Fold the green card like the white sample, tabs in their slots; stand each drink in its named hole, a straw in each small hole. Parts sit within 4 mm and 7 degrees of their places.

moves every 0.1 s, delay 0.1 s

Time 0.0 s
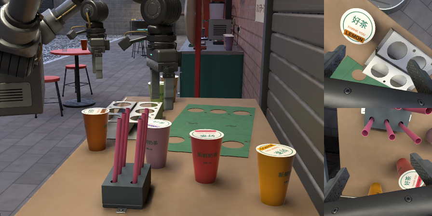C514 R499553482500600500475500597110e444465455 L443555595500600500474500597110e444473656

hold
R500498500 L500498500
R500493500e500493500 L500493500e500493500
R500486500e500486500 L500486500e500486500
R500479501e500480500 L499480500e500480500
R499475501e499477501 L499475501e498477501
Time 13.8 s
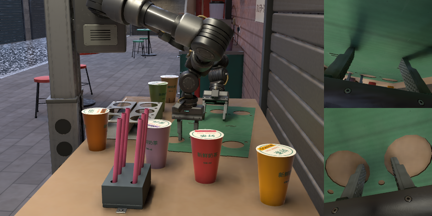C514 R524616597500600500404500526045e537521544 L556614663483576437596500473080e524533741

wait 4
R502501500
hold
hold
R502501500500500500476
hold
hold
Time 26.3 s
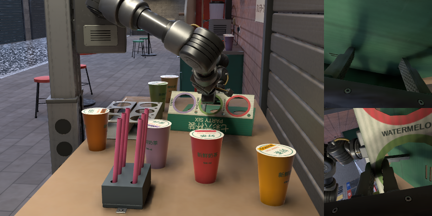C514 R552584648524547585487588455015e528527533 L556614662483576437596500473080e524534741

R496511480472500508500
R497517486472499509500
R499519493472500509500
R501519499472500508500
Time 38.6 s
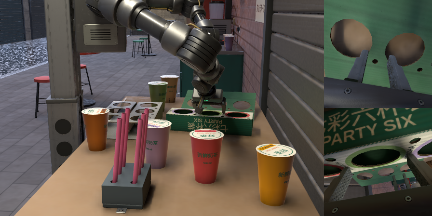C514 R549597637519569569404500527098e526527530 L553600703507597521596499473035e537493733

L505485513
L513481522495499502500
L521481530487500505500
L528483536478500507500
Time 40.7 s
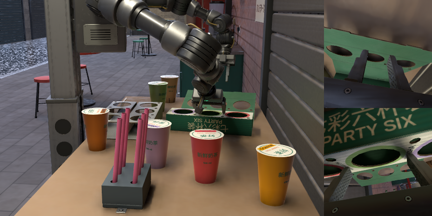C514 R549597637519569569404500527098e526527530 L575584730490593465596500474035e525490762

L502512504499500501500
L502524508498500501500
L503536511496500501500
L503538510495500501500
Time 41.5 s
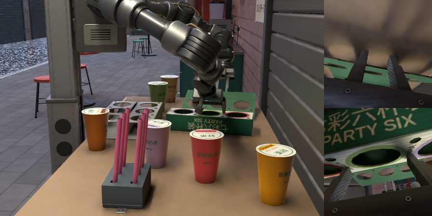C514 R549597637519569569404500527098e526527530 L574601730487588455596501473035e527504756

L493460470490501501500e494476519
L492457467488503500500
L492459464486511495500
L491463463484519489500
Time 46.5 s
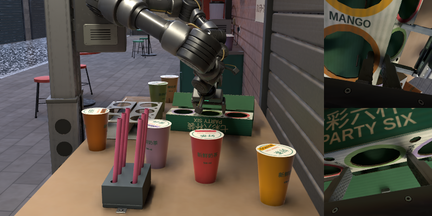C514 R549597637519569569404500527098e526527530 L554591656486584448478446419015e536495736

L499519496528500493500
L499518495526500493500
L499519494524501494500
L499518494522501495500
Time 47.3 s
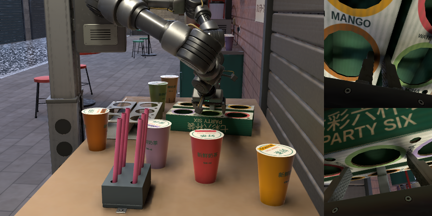C514 R549597637519569569404500527098e526527530 L553602652499600497474497403015e540494700

hold
hold
L500501500501501500500
hold
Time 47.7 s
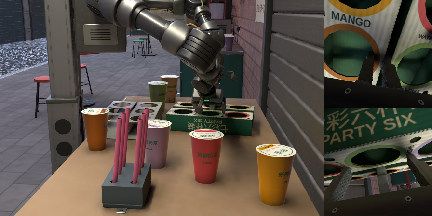C514 R549597637519569569404500527098e526527530 L553602652499600497474497403015e540494700

L500501500
L500502500
L500504500
L501505501
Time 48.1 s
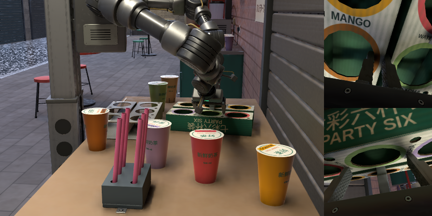C514 R549597637519569569404500527098e526527530 L553603652499600497474497404015e540494700

L501506501
L501507501
hold
hold
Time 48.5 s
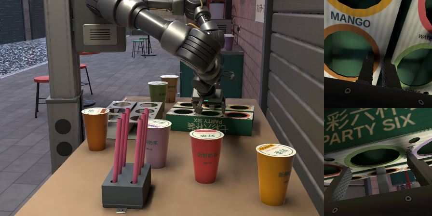C514 R549597637519569569404500527098e526527530 L553603652499600497474497404015e540495700

L500502501500500501500
L500498501499500501500
L500497501
hold
L500500501
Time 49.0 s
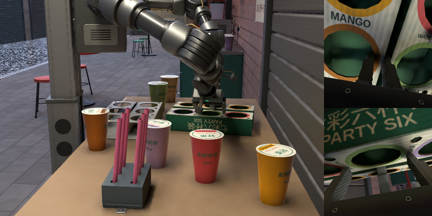C514 R549597637519569569404500527098e526527530 L553602652499600495474495404015e540494701

hold
L500502500
L500503501
L501505501
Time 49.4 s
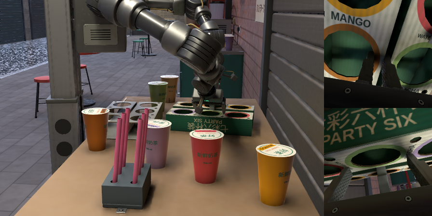C514 R549597637519569569404500527098e526527530 L553602651499600495474495404015e540494701

L501506501
L501506501
L501507501
hold
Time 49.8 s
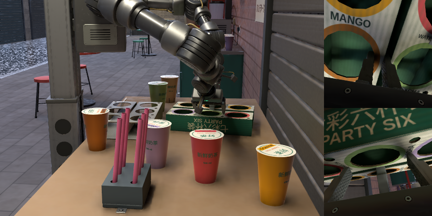C514 R549597637519569569404500527098e526527530 L553603651499600496474495404015e540495701

hold
L501502501502501500500
L501498502504501499500
L501497502
hold
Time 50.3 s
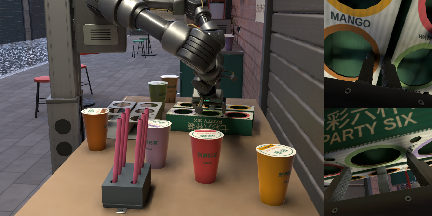C514 R549597637519569569404500527098e526527530 L553602652499600498474498404015e540494699

L500499500502501500500
hold
L500502500
L500503501
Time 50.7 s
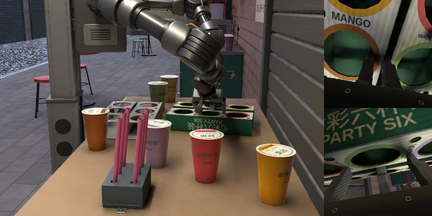C514 R549597637519569569404500527098e526527530 L553602652500600499474499404015e539494699

L501504501e499508503
L501505501e500512503
L501506501
L501506501
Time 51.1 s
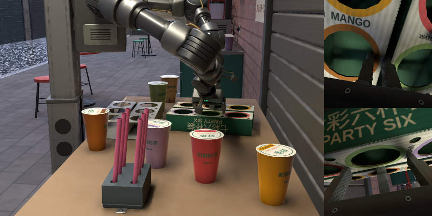C514 R549597637519569569404500527098e526527530 L553603652500600500473500404015e539496699

hold
hold
hold
L501503501500500500510
L501502501500500500505
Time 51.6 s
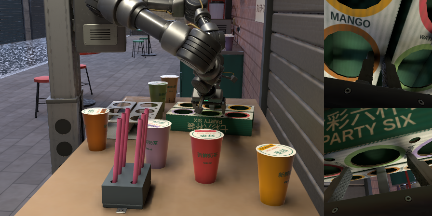C514 R549597637519569569404500527098e526527530 L553604652500600500473499404015e539497699

hold
L501501502
hold
L501500502
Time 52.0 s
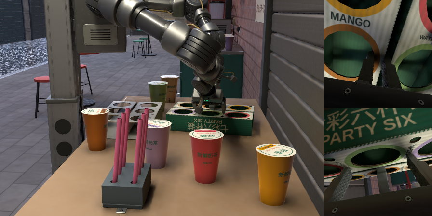C514 R549597637519569569404500527098e526527530 L553604652500600499474499404016e539497700

L501492500
R500506498 L501483500
R499493499 L501475500
R499477500498499500500 L501473502500501500500
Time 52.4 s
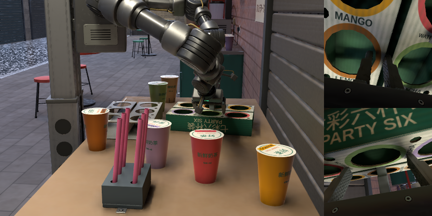C514 R549597637519570569404500527098e526526530 L553599652500600500473500404020e540493701

R498462499496495497500 L501467508498502496500
R493461493493490494500 L501463515497504491500
R489470489489485490500 L502458523495506486500
R487480486487482488500e511467501 L503457527494508484500e493461544
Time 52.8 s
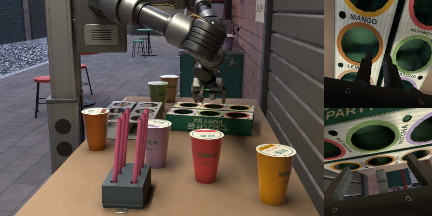C514 R548586635517573566402505520098e529518529 L554588655506600497471499404020e540484708

R487485483486480487500 L504457528494508483500e491462546
R487486483486479487500 L503461526495507485500
R486486482485479487500 L503469519496506488500
R486487483485479488500 L502479514497504492500
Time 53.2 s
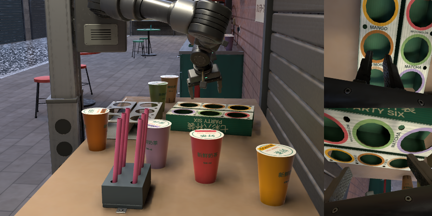C514 R542578628514582555404525488098e534503530 L555569667529595487460500409020e536468728

R487486482485480488500 L501490507499502496500
R489486482486480487500 L501496503
R489486482486479487500 L500500500500500500500
R488486483486479488500
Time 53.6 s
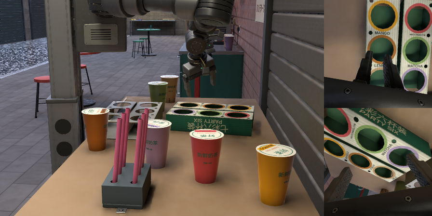C514 R537573622516589544415535460098e537495533 L556565669534593484457500410020e535466732

R488485484486480488500
R488486487487481488500e511463527
R487492496491485492500e510439539
R493496497494491496500e503418549
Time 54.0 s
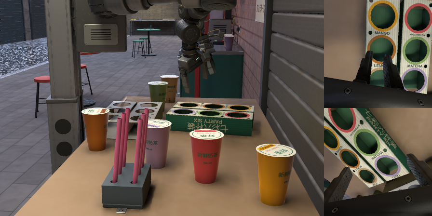C514 R533567616520593532437537432098e541483540 L556565669533593484457500410020e535466732

R499497494496496498500e495419550
R502496493497498498500e490436547
R502497495498498498500e491458537
Re495478522
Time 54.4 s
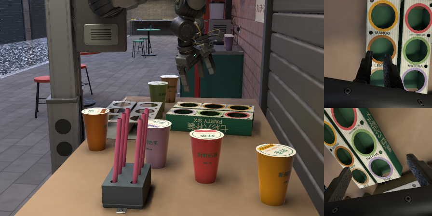C514 R531565614523593527445536424098e540454559 L556565670533593484457500410020e535466732

R501499499
hold
hold
hold
